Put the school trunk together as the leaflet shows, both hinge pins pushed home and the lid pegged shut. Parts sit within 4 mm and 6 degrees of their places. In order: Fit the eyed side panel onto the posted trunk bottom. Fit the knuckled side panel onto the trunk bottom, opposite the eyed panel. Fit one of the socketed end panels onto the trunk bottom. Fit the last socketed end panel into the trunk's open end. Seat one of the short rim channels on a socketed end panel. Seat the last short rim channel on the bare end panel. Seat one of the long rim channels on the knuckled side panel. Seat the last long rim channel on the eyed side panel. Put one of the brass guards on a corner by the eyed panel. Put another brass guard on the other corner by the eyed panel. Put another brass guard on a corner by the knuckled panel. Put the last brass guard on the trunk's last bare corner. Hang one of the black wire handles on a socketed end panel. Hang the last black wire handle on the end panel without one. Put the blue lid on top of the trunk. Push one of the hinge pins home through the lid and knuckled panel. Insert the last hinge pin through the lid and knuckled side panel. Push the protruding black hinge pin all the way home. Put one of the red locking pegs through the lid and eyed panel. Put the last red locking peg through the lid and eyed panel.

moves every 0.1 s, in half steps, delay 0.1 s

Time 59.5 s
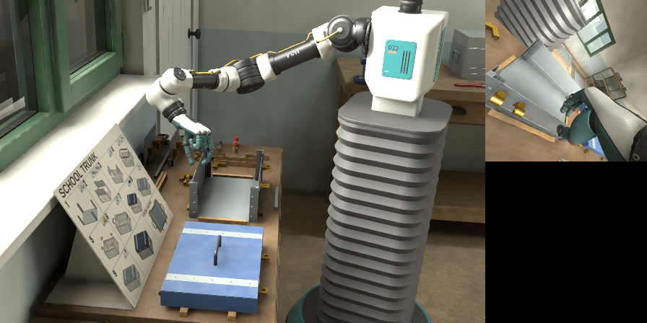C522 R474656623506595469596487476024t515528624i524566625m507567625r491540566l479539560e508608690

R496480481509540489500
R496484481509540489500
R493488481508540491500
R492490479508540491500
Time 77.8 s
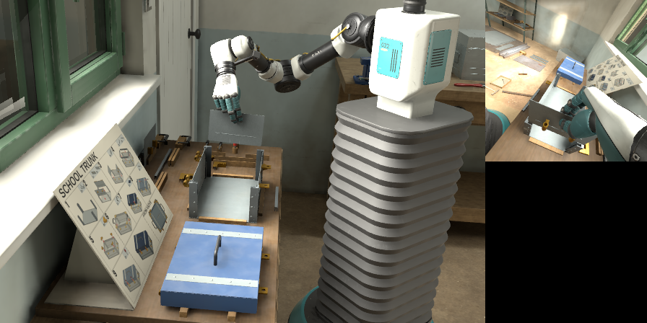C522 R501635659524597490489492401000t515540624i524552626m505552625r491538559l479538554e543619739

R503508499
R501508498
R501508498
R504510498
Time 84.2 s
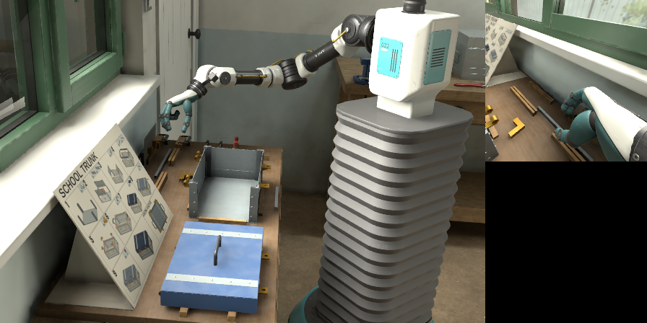C522 R449654686495588453406480471036t515521625i524572625m507573625r490540566l478539559e549619747

R439502537483538497500
R441502534485534498500
R443500531488530497500
R456500522490524496500
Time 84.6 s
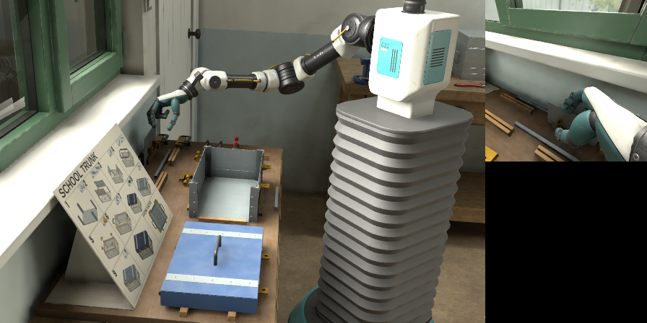C522 R436655693486583446402481497036t515521625i524572625m507573625r490540566l478539559e547621741

R469496516494518499500
R483496508496510500500
hold
R500496500500502500500
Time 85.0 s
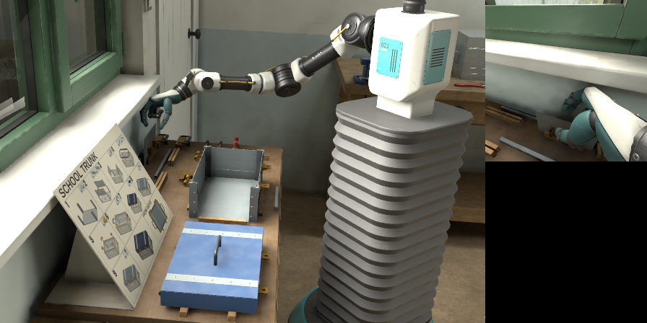C522 R430655696481581444402483508036t515521625i524572625m507573625r490540566l478539559e544622736

R503496499
hold
hold
R497508501500500493500t500507500i500495500m500495500
R490520501500500486500
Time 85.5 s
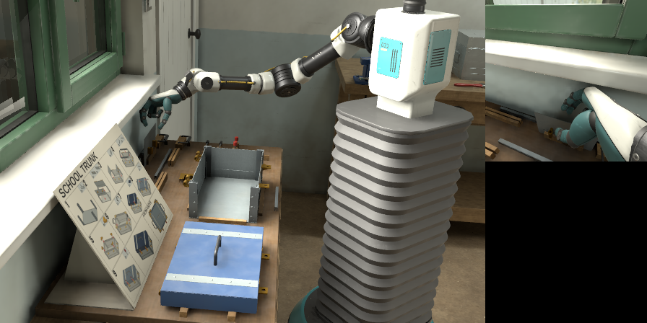C522 R430655696481581444402483508036t515521625i524572625m507573625r490540566l478539559e543622735

R488528500498500480500t500507500i500495500m500495500
R489526498498500480500t500505500i500495500m500495500
R494520499499500483500i500495500m500495500
R497514501500500488500t500510497i499495499m500495498r500501499
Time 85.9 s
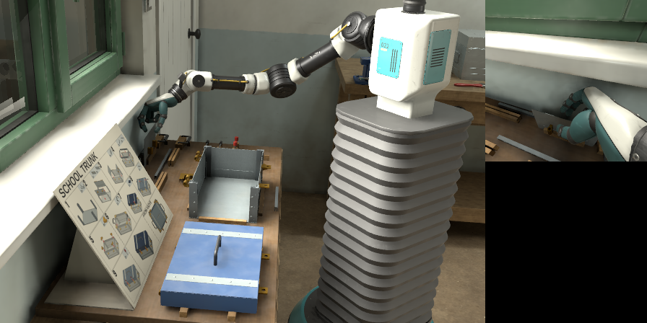C522 R428661696492582443400495508021t516530625i524565625m507566626r490540566l478539559e537620727

R502506501501500494500t500502500i499499500m500499500r500501500
Rt499499500i500499500m500499500
hold
R503494499500500500500t500498500
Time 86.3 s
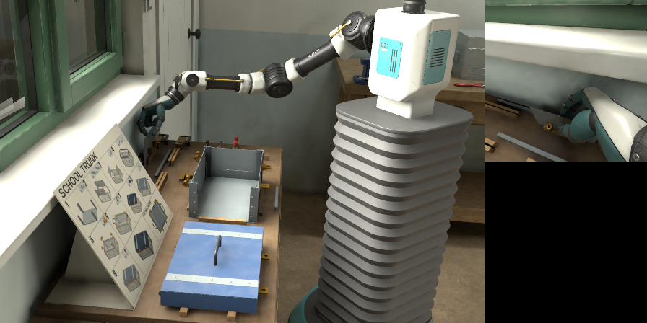C522 R427663697495582443400500508015t515533624i523563625m507563625r490541565l478539559e535620725

hold
hold
R503498499t500504500i500495500m500495500
R504500500
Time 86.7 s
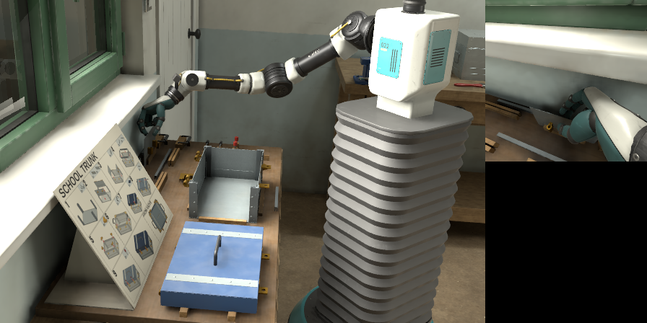C522 R427663697495582443400500508016t515531624i524562625m507562625r490541566l478539559e535619725

R504502500t500504500i500495500m500495500
Rt500504500i500495500m500495500
Rt500504500i500495500m500495500
Rt500504500i500495500m500495500
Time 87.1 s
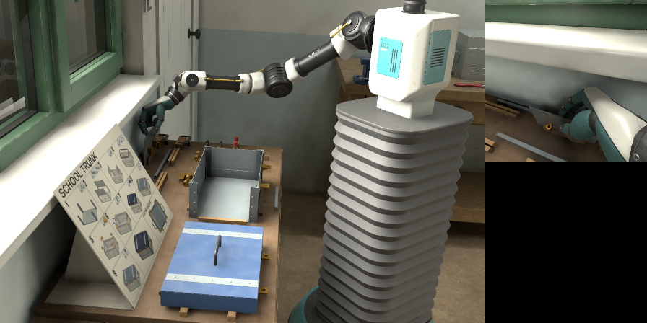C522 R427663697495582443400499508005t515536624i524556625m507556625r491541566l479539559e535619725

Rt500504500i500496500m500496500
R504500498t500501500i499499500m500499500
Rt500507497i498496498m499497498r500500499l500500499
Rt501514495i498494497m499494496r499500497l500500497
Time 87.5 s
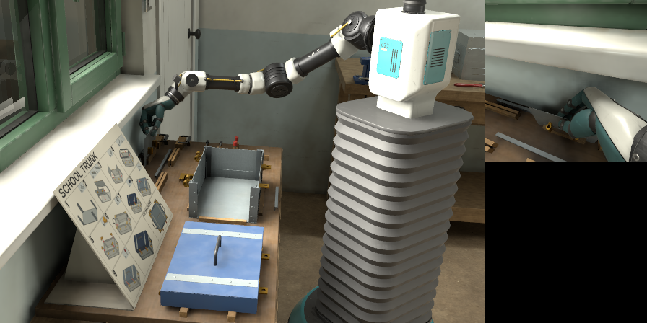C522 R427663697495582443400499508000t515538625i524552626m507553626r491541565l479539559e535619725

Rt502517493i498492496m499492495l501500497
Rm499493496r500500497l501501497
R504498500i498493497r500500497l501501498
Rl500501498
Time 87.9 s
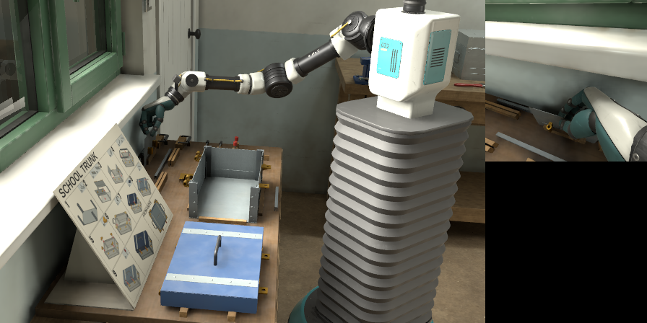C522 R427663697495582443400500508000t515540624i524551625m506552625r490540562l479539556e535620724

Rr500500497l500500498
hold
Rt501509497r500497499l501498500
Rt502516493
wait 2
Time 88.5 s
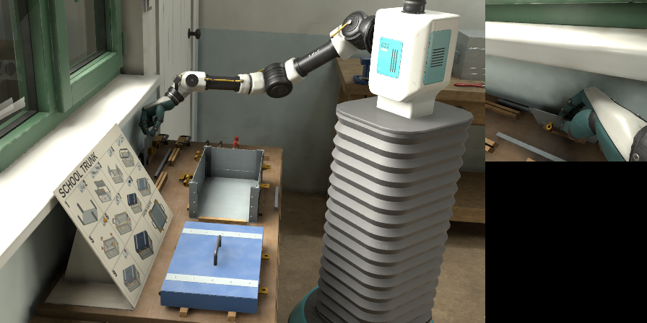C522 R427664697495582443400500508000t515540623i523552625m505552625r490538560l480538554e535620724

Rl501499501
hold
Rm500494497l501499501
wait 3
R504482500
R504468500
R503456499500502500500l500501500
R508456495501506498500
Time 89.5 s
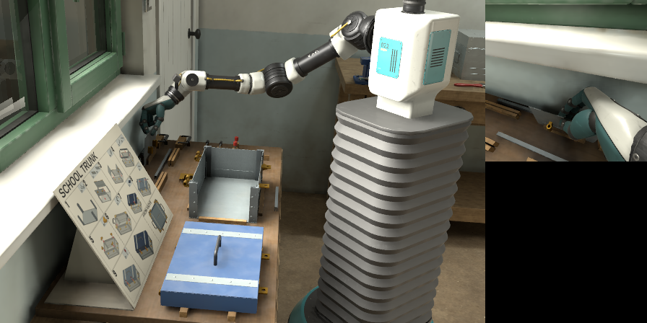C522 R427662697495582443400500508000t515540623i523552625m506553625r490537560l480537555e535619726

R521470485504512498500
R535482475505520496500
R546486460505528496500
R549478455505536496500
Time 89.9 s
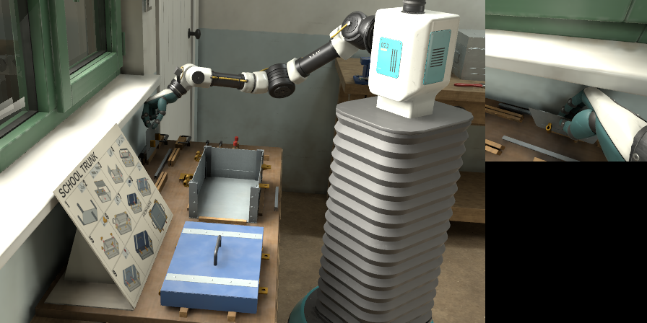C522 R431656694492584446402502518000t515540623i523552625m506553625r490538559l479538554e541624729

R547464454506538499500
R542450455506540499500
R535440458504540500500
R531434458503540499500
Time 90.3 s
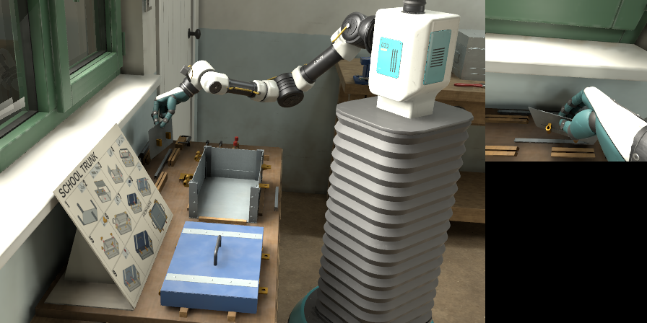C522 R438651687481586452408502539000t515540623i523552625m506553625r490538559l479538554e545629726

R529430461502540501500
R529428461499538502500
R526434466499534502500
R523442470499530502500
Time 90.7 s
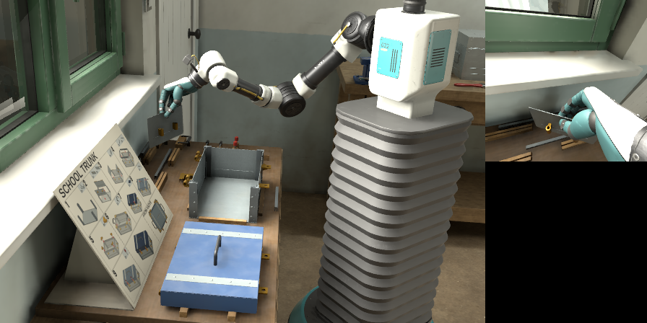C522 R443639680468586459421500562000t515540623i523552625m506553625r490538559l479538554e545634713

R519454477500524500500
R515464483499518502500
R508478491
hold
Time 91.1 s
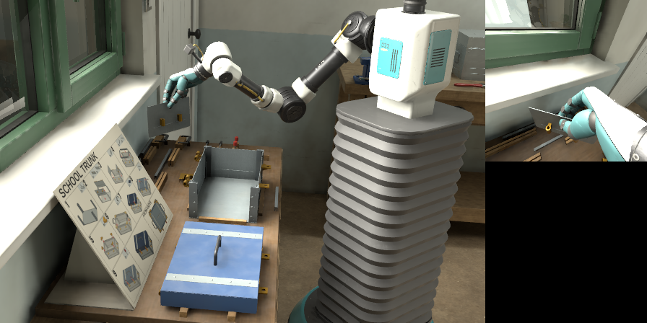C522 R446630676461585465433500574000t515540623i523552625m506553625r490538559l479538554e544634700

R504494498
hold
hold
hold
hold
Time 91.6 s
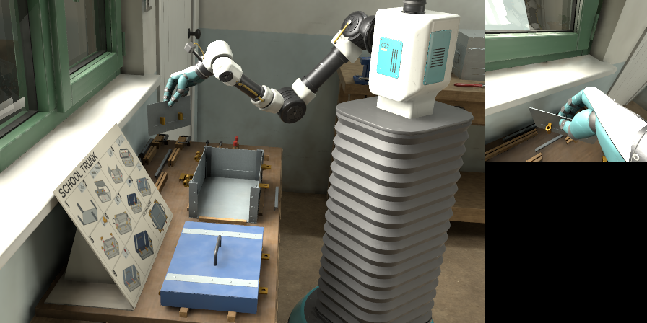C522 R446629675460585465434500575000t515540623i523552625m506553625r490538559l479538554e544634699

B501506500
B502517500
B504529501
B505541502
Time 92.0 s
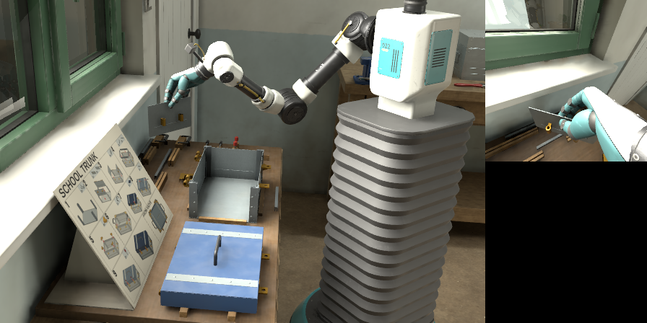C522 R448630672461585465434501575000t515540623i523552625m506553625r490538559l479538554e545634696

B507551502
B508558501
B508563502
B508567502
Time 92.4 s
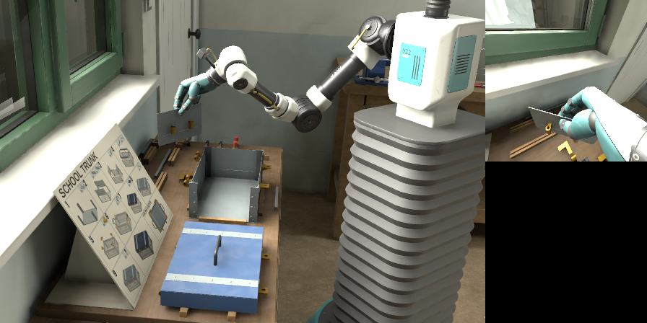C522 R458629650461585465433500575000t515540623i523552625m506553625r490538559l479538554e554634678

B509568502
B509567502
B505568503
R473524509500502496500 B503558499
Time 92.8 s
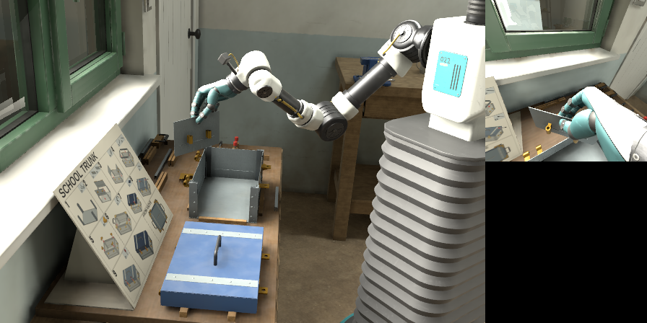C522 R473627623460585465433499574000t515540623i523552625m506552625r490538559l479538554e565634653

B506545501
B506535502
B504524501
B502513501
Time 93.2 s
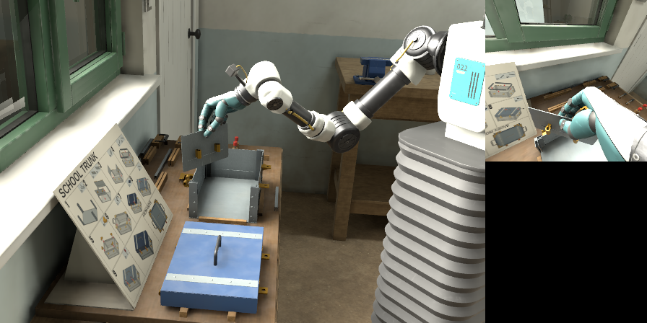C522 R480629608461585465433500574000t515540623i523552625m506553625r490538559l479538554e577634635

hold
hold
R498498503
hold
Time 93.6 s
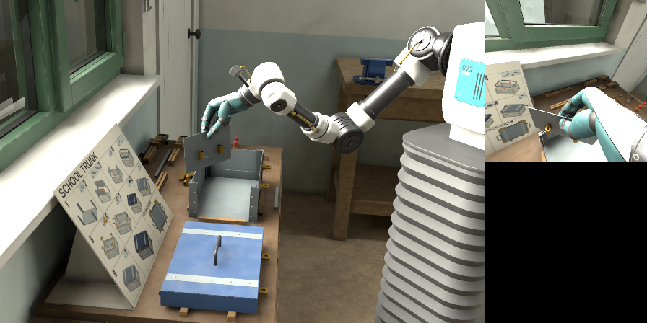C522 R481630606461585465433500574000t515540623i523552625m506553625r490538559l479538554e578634632

hold
hold
hold
hold
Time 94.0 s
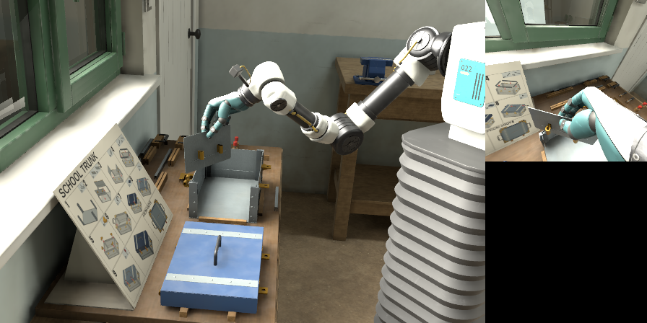C522 R481629606461585465433500574000t515540623i523552625m506553625r490538559l479538554e578634631

R503496499500502500500
R508496491501512498500
R514498481502522497500
R521498473504532498500
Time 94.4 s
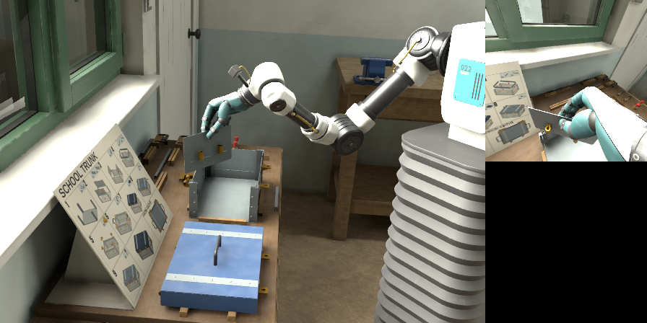C522 R482629605460586467437501577000t515540623i523552625m506553625r490538559l479538554e578634629

R525500468504538498500
R526500466504542498500
R527500465504544498500
R527498465506544499500
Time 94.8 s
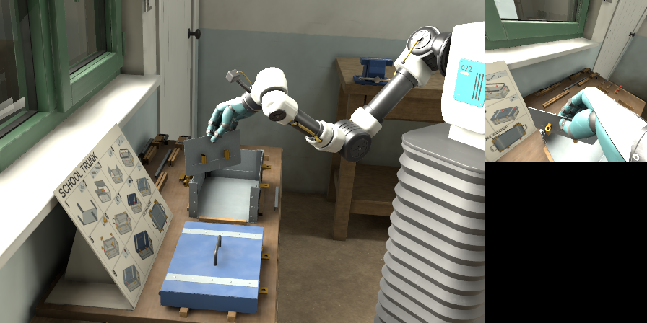C522 R486630600455587480458500591000t515540623i523552625m506553625r490538559l479538554e580633615

R528498466504544500500
R528498466503542502500
R527500465502542504500
R525500468504538505500
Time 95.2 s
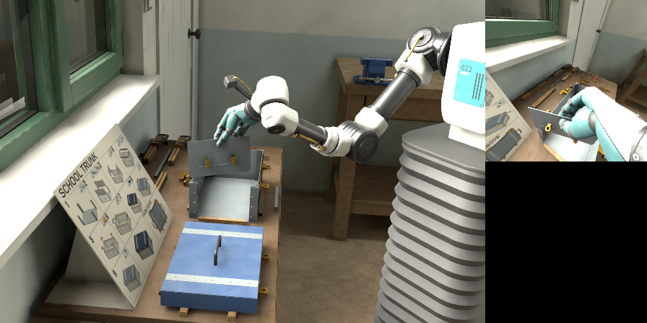C522 R490631594451587495485497599000t515540623i523552625m506553625r490538559l479538554e581629601

R521500473504532505500
R519500481502524504500
R514498485501518503500
hold
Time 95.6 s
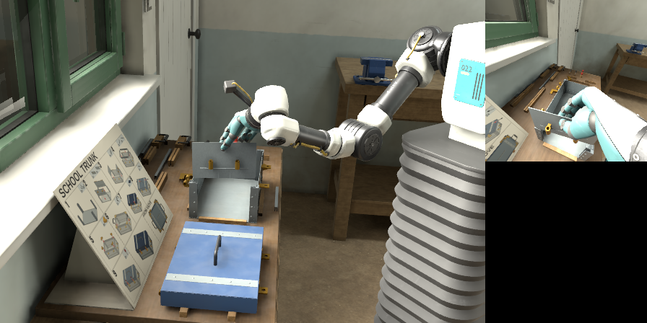C522 R494632589449586508507495600000t515540623i523552625m506553625r490538559l479538554e582624593

hold
hold
hold
hold
R503500499500502500500
